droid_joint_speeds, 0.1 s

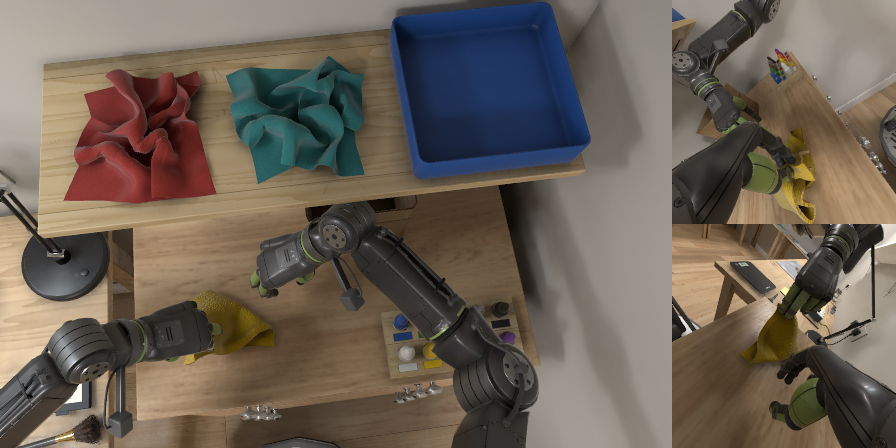R joints 55 32 -52 79 88 -80 -58, 509 -123 74, 0 0 -100, -3 100 0, 33, tips 15 23 124, 24 71 125, 6 71 125, -9 40 66, -21 40 59. L joints 56 34 -63 105 76 -66 -28, 441 35 94, 11 0 -99, -6 100 -1, 1, tips 14 -39 124, 25 -53 125, 6 -57 124, -10 -43 56, -22 -42 51. Torso joints 470. Base. Camera 277 -144 1044, 31 -8 -95, -22 -98 1

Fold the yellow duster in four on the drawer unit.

[0.02, -0.15, -0.06, 0.08, -0.13, 0.07, 0.30, 0.66, 0.000, 0.000, 0.000, 0.000, 0.000, 0.000, 0.000, 0.000, 0.000, 0.000, 0.000, 0.000, 0.000, 0.000, 0.000, -0.17, 0.17, 0.00, 0.04, 0.04, 0.15, -0.32, 1.00, 0.000, 0.000, 0.000, 0.000, 0.000, 0.000, 0.000, 0.000, 0.000, 0.000, 0.000, 0.000, 0.000, 0.000, 0.000, 0.000, 0.000, 0.000, 0.00]
